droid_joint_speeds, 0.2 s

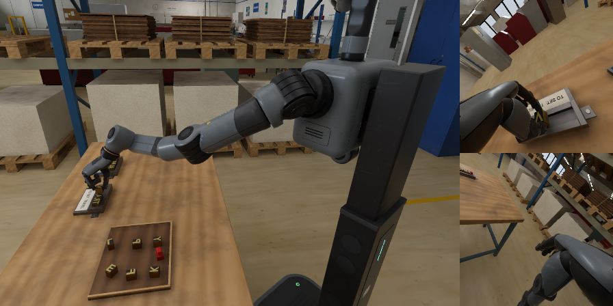R joints 2 -1 -1 144 -2 -108 0, 431 -259 1064, 0 0 -100, 100 0 0, 96, tips 17 -13 122, 29 106 123, 6 107 125, -18 107 121. L joints 37 45 -31 47 21 -67 83, 635 589 883, 1 -1 -100, -26 -96 0, 10, tips 18 -28 124, 25 -63 125, 6 -45 64, -14 -43 56. Torso joints 740. Base. Camera -326 781 1445, 68 -60 -43, -65 -76 2

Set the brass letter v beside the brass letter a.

[0.00, 0.00, 0.00, 0.00, 0.00, 0.00, 0.00, 0.00, 0.000, 0.000, 0.000, 0.000, 0.000, 0.000, 0.000, 0.000, 0.000, 0.000, 0.000, 0.000, 0.07, -0.08, -0.06, -0.17, -0.05, 0.03, 0.05, 1.00, 0.000, 0.000, 0.000, 0.000, 0.000, 0.000, 0.000, 0.000, 0.000, 0.000, 0.000, 0.000, 0.000, 0.000, 0.000, 0.00]
